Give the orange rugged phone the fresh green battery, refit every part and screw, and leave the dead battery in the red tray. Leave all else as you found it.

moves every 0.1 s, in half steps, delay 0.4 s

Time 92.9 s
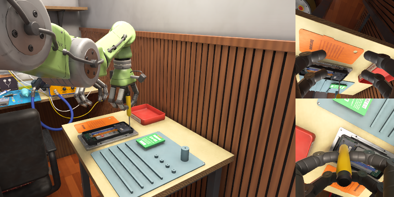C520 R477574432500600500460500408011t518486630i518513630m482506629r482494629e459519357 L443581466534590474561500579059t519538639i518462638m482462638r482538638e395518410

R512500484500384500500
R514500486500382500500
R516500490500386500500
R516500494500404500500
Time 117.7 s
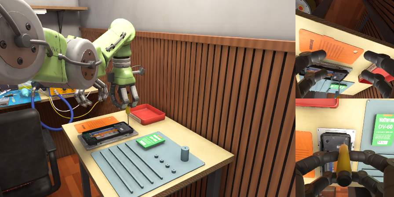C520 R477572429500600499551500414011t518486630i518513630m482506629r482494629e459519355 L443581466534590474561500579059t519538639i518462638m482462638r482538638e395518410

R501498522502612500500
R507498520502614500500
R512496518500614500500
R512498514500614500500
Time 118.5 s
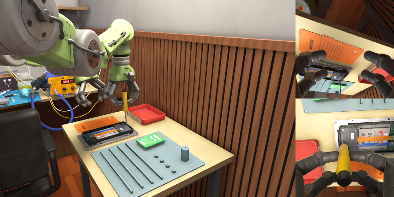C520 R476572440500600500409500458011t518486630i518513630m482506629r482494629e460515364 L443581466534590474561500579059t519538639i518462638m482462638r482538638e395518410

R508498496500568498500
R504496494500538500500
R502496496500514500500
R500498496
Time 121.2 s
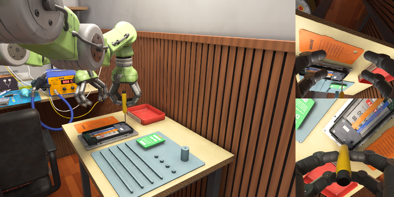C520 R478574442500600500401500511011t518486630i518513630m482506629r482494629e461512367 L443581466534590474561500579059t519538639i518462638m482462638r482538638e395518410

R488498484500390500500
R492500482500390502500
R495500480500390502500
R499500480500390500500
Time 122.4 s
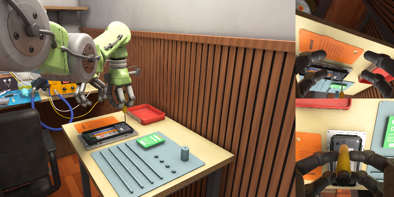C520 R474574435501600500568499426011t518486630i518513630m482506629r482494629e458517359 L443581466534590474561500579059t519538639i518462638m482462638r482538638e395518410

R510498496500434500500
R504496498500472500500
R500494498500504500500
R498492498500512500500
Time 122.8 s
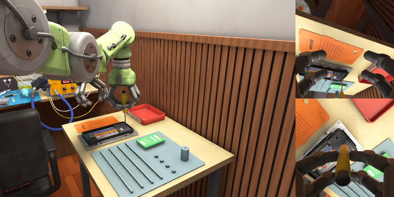C520 R477574433500600500600500502011t518486630i518513630m482506629r482494629e459516358 L443581466534590474561500579059t519538639i518462638m482462638r482538638e395518410

R498490498500512500500
R494492496500528500500
R490496496500552500500
R486498498500582500500
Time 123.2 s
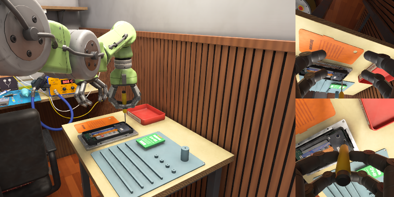C520 R478574433500600500599500512011t518486630i518513630m482506629r482494629e460515358 L443581466534590474561500579059t519538639i518462638m482462638r482538638e395518410

R484498502502604500500
R482498506502614500500
R484498508500614500500
R488496512500614500500
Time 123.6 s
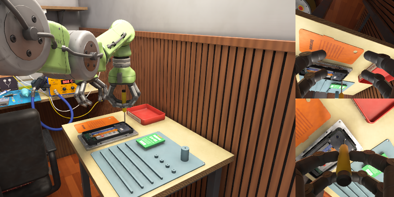C520 R477573433500600499599500483011t518486630i518513630m482506629r482494629e459516358 L443581466534590474561500579059t519538639i518462638m482462638r482538638e395518410

R492496514500616500500
R494498516500616500500
R498498516500616500500
R502498514500616500500
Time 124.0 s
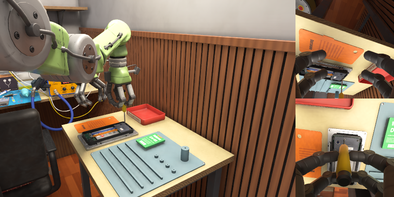C520 R473573435500600500555500416011t518486630i518513630m482506629r482494629e458517359 L443581466534590474561500579059t519538639i518462638m482462638r482538638e395518410

R506496514502616500500
R512496512502616500500
R514498510500616500500
R516498506500616500500
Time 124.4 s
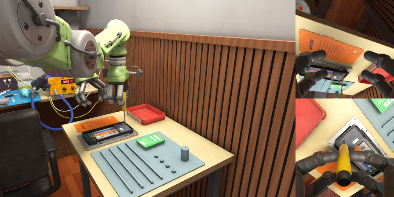C520 R472573439500600500473499404011t518486630i518513630m482506629r482494629e458516363 L443581466534590474561500579059t519538639i518462638m482462638r482538638e395518410

R518496502500616500500
R520496499500614500500
R520496497500616500500
R518498490500616500500
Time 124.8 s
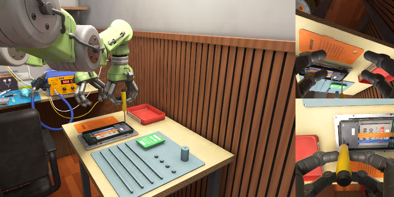C520 R475573442499600500410499457011t518486630i518513630m482506629r482494629e459513366 L443581466534590474561500579059t519538639i518462638m482462638r482538638e395518410

R516496486500616500500
R514498482500616500500
R512498482500612498500
R508498482500594500500
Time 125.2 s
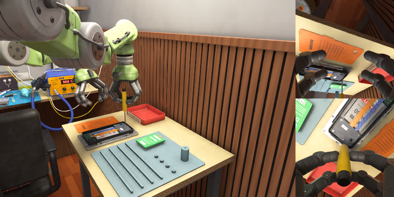C520 R479572443500600500408500539011t518486630i518513630m482506629r482494629e461512367 L443581466534590474561500579059t519538639i518462638m482462638r482538638e395518410

R504498484500570500500
R502496490500538500500
R500498494500514500500
hold
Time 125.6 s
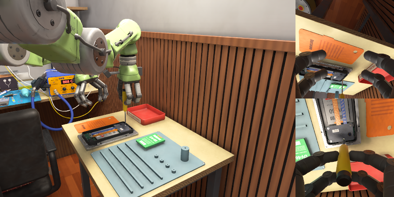C520 R482573440500600500466500594011t518486630i518513630m482506629r482494629e462514365 L443581466534590474561500579059t519538639i518462638m482462638r482538638e395518410

hold
hold
hold
hold
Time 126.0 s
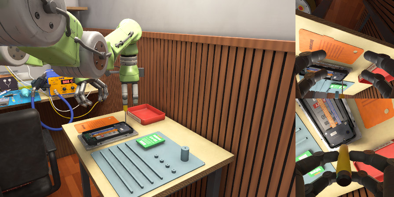C520 R482572439500600500490500600011t518486630i518513630m482506629r482494629e463516364 L443581466534590474561500579059t519538639i518462638m482462638r482538638e395518410

R498502496
R498504496
R498506496
hold
R500502498
R500504498
hold
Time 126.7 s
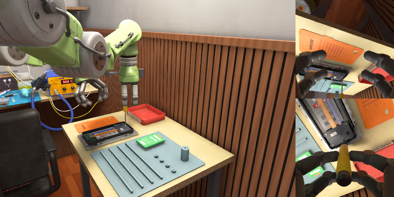C520 R482573439500600500490500599011t518486630i518513630m482506629r482494629e463516364 L443581466534590474561500579059t519538639i518462638m482462638r482538638e395518410

hold
R496500498500474500500
R494500502500444500500
R492500508500414500500
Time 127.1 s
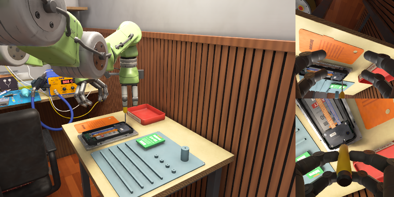C520 R482574439500600500490500599011t518486630i518513630m482506629r482494629e463516364 L443581466534590474561500579059t519538639i518462638m482462638r482538638e395518410

R488500510500394500500
R486500510500386500500
R484500506502382500500
R482500502502382500500
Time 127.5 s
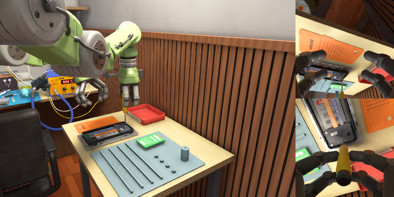C520 R481574440500600500463500593011t518486630i518513630m482506629r482494629e462515365 L443581466534590474561500579059t519538639i518462638m482462638r482538638e395518410

R482500498500382500500
R482500496500382500500
R480500491500382500500
R482500488502384500500
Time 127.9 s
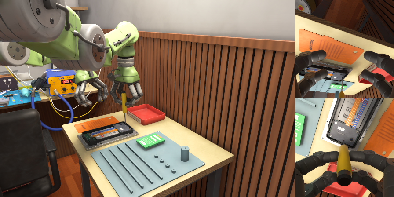C520 R478574442500600500406500535011t518486630i518513630m482506629r482494629e461513366 L443581466534590474561500579059t519538639i518462638m482462638r482538638e395518410

R486500484502384500500
R491500480500382500500
R493500478500382500500
R497500478500382500500e498514484
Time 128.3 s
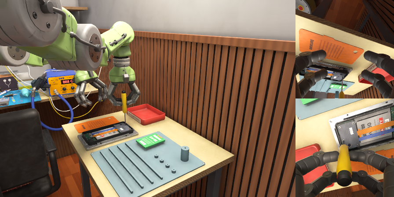C520 R475574442500600500408500460011t518486630i518513630m482506629r482494629e459513366 L443581466534590474561500579059t519538639i518462638m482462638r482538638e395518410

R501500478500382500500e500514486
R505500478500382500500e502512490
R509500480500382500500e504504488 Le502500502
R512500482500384500500
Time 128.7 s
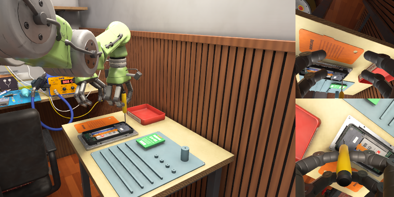C520 R473574438500600500480500402011t518486630i518513630m482506629r482494629e458517362 L443581466534590474561500579059t519538639i518462638m482462638r482538638e395518410

R514500484500384500500
R516500488500382500500
R516500492498384500500
R514500496498404500500
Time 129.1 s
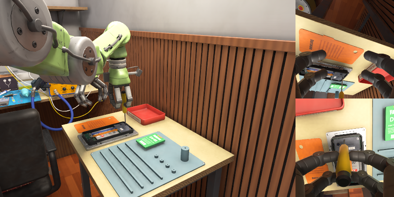C520 R474574435500600500562500422011t518486630i518513630m482506629r482494629e458518359 L443581466534590474561500579059t519538639i518462638m482462638r482538638e395518410

R512500496500430502500
R506496496500470502500
R500494496500502500500
R496492498500512500500
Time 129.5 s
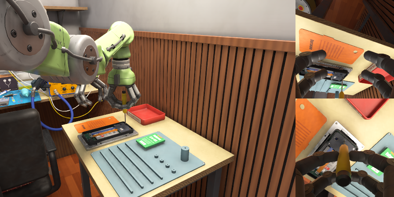C520 R477574433501600500599499485011t518486630i518513630m482506629r482494629e459517358 L443581466534590474561500579059t519538639i518462638m482462638r482538638e395518410

R496492496500512500500
R494492496500528500500
R492496496500552500500
R486498500500582500500
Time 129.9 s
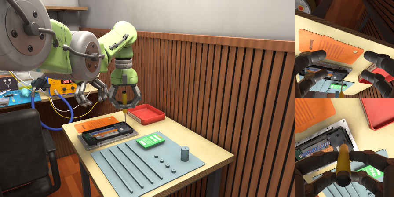C520 R478574433500600500599500513011t518486630i518513630m482506629r482494629e460516358 L443581466534590474561500579059t519538639i518462638m482462638r482538638e395518410

R482498502500604500500
R482496506500612498500
R484496508500614498500
R488496512502616500500
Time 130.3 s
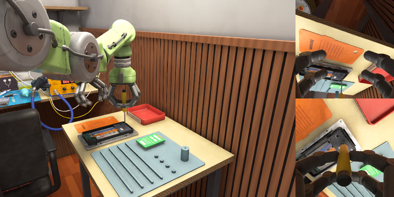C520 R477573433500600499600500491011t518486630i518513630m482506629r482494629e459516358 L443581466534590474561500579059t519538639i518462638m482462638r482538638e395518410

R490498514502616500500
R494498516500616500500
R498498516500616500500
R504496516500616500500
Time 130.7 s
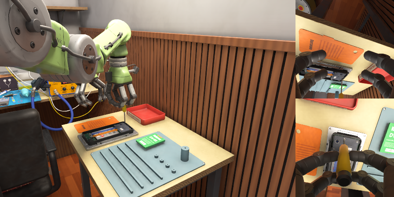C520 R473573435500600499563499423011t518486630i518513630m482506629r482494629e458517359 L443581466534590474561500579059t519538639i518462638m482462638r482538638e395518410

R506496514500616500500
R510496512502616500500
R514498510502614500500
R518496508500616500500
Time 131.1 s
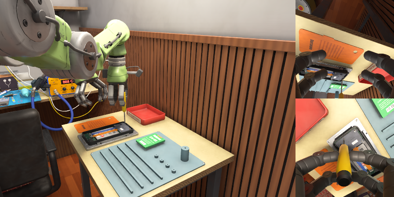C520 R472573438500600500483500401011t518486630i518513630m482506629r482494629e458516363 L443581466534590474561500579059t519538639i518462638m482462638r482538638e395518410

R520498503500616500500
R520498499500616500500
R518498494500616500500
R518496492500616500500
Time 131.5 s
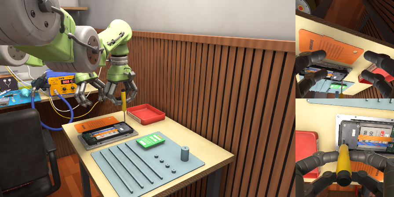C520 R474573442500600500415500447011t518486630i518513630m482506629r482494629e459513366 L443581466534590474561500579059t519538639i518462638m482462638r482538638e395518410

R516498486500616500500
R514496482500616500500
R513498480500612500500
R510496484500594498500
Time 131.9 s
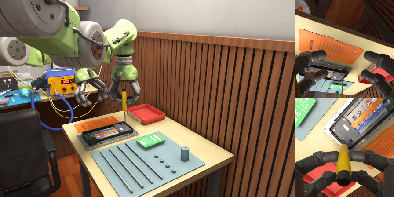C520 R478573443500600500404500529011t518486630i518513630m482506629r482494629e461511367 L443581466534590474561500579059t519538639i518462638m482462638r482538638e395518410

R504498484500570500500
R502498490500538500500
R500498494500514500500
hold
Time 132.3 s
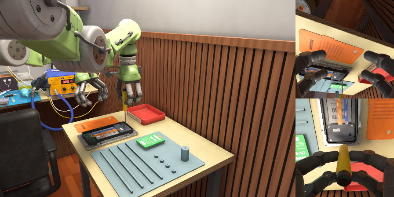C520 R482572440500600500458500591011t518486630i518513630m482506629r482494629e463514365 L443581466534590474561500579059t519538639i518462638m482462638r482538638e395518410

hold
hold
hold
hold
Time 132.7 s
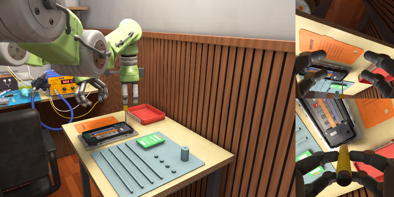C520 R483572439500600500490500600011t518486630i518513630m482506629r482494629e463515364 L443581466534590474561500579059t519538639i518462638m482462638r482538638e395518410

R498502496
R496504496
R498506496
hold
R500502496
R500502498
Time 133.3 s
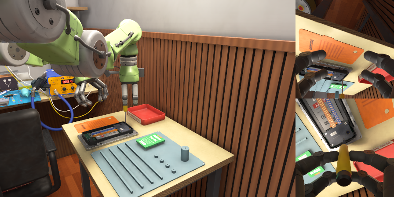C520 R482573439500600500490500600011t518486630i518513630m482506629r482494629e463516364 L443581466534590474561500579059t519538639i518462638m482462638r482538638e395518410

R498502496
hold
R500500496
hold
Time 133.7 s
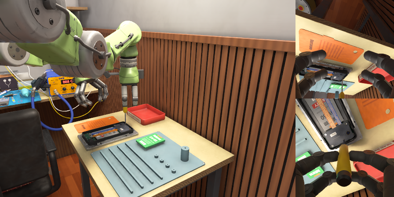C520 R482574439500600500490500600011t518486630i518513630m482506629r482494629e462516364 L443581466534590474561500579059t519538639i518462638m482462638r482538638e395518410

R500500498500496500500i500487493
R496500500500474500500
R494500504500446500500e498498508
R490500508500416500500e500498508 Le502494502
R488500510500394500500e498486514
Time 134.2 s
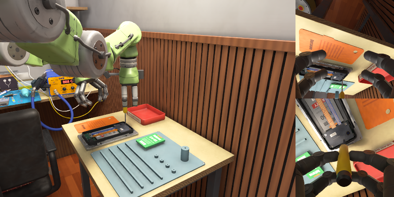C520 R482574439500600500490500599011t518486630i518513630m482506629r482494629e463516364 L443581466534590474561500579059t519538639i518462638m482462638r482538638e395518410

R486500508500384500500
R484500506500382500500
R482500502500382500500
R482500500500382500500
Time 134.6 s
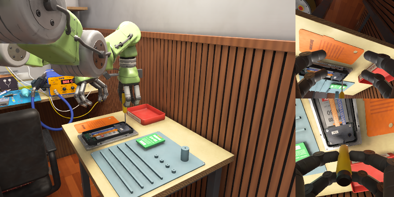C520 R481574440500600500455500589011t518486630i518513630m482506629r482494629e462516365 L443581466534590474561500579059t519538639i518462638m482462638r482538638e395518410

R482500496502382500500
R480500489502382500500
R482500486500382500500
R486500484500382500500
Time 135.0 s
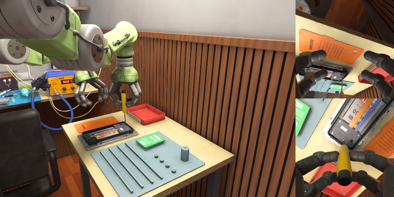C520 R478574442500600500403500524011t518486630i518513630m482506629r482494629e461513367 L443581466534590474561500579059t519538639i518462638m482462638r482538638e395517410

R490500482500384500500
R493500480500384500500
R497500478500382500500
R499500476500382502500
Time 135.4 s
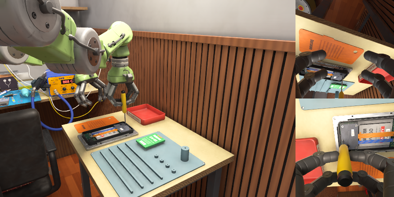C520 R474574441500600500419500442011t518486630i518513630m482506629r482494629e459515365 L443581466534590474561500579059t519538639i518462638m482462638r482538638e395517410

R505500478500382502500
R509500480500382500500
R512500482500382500500
R514500484500382500500
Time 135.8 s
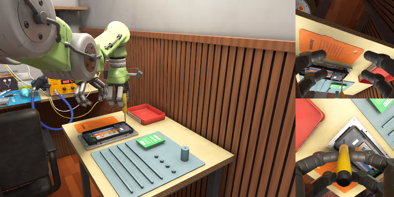C520 R473574438500600500491500400011t518486630i518513630m482506629r482494629e458517362 L443581466534590474561500579059t519538639i518462638m482462638r482538638e395517410

R516500488500384500500
R516500492500386500500
R514500494500404500500
R512500496500428500500
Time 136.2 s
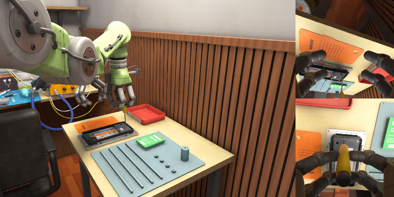C520 R474574434500600500570500429011t518486630i518513630m482506629r482494629e458518359 L443581466534590474561500579059t519538639i518462638m482462638r482538638e395517410

R506496496500470500500
R500494496500504500500
R498492498500512500500
R498492498500510502500
